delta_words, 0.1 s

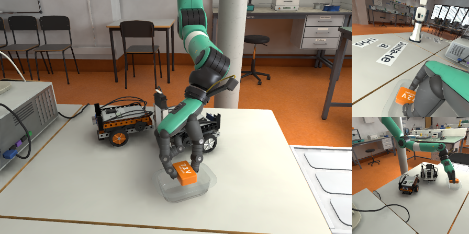R 10 410 548, 13 94 -31, -93 1 -37, 20, tips 22 29 153, 23 83 155, 9 56 78. Camera 479, -1 45 90, 100 2 0

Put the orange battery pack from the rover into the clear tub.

R down 17 tipaway 0 close 15t503523494i503478493m500500501
